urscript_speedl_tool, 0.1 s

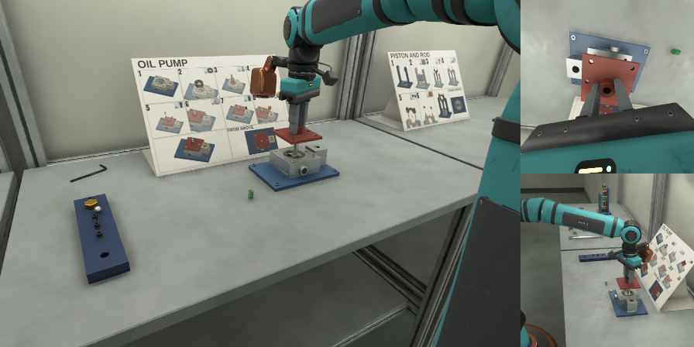R 101 248 758, 0 100 0, -62 0 -79, 26. Camera 375, 2 45 89, 100 -3 0

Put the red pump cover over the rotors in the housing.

speedl(in_tool([0.009, -0.001, 0.015, 0.00, 0.00, 0.00]), a=5)
rq_move(255)
